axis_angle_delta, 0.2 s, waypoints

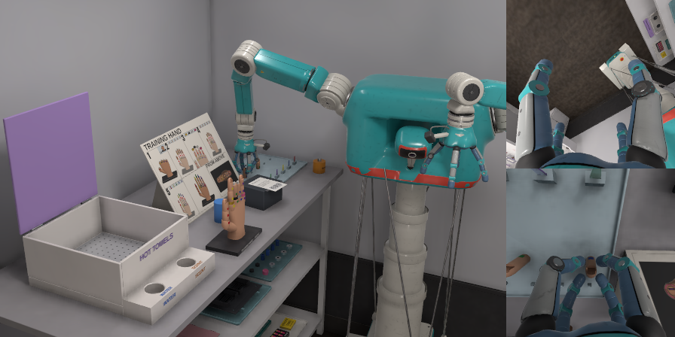R -97 -638 40, 2 -1 -100, 66 -75 2, 26, tips 0 -20 123, 20 0 124, 0 20 123, -20 0 123. L 488 147 349, 0 0 -100, 0 -100 0, 126, tips 0 73 123, 73 0 123, 0 -73 123, -73 0 123. Base. Camera 2021 205 921, -87 -33 -36, -36 93 0

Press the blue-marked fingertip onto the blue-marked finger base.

right position: 0.0 0.0 -0.6; rotation: -0.95 -0.19 -0.25 0.1; gripper: 2.5; thumb: 0.0 0.2 0.0; index: -0.3 0.0 0.0; middle: 0.0 -0.2 0.0; ring: 0.2 0.0 0.0
left position: 0.0 0.1 0.0
base: 0.0 0.0 0.0
